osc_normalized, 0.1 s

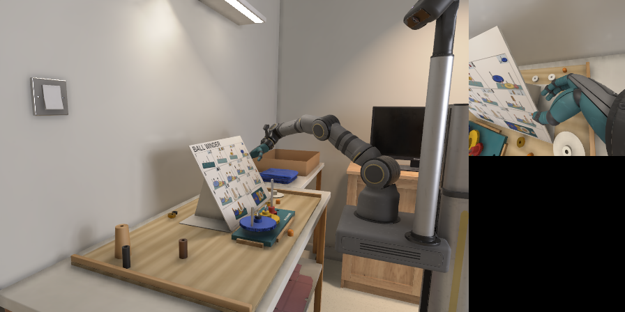R 562 -106 160, -26 86 -44, 87 1 -49, 35, tips 13 15 104, 20 63 105, 5 63 105. Base. Camera 89 1149 391, 41 -90 -15, -91 -42 1

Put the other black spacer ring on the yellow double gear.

[-0.069, -0.049, 0.043, -0.096, -0.016, 0.038, 0.13, 0.000, 0.000, 0.000, 0.000, 0.000, 0.000, 0.000, 0.000, 0.000, 0.000, 0.000, 0.000]
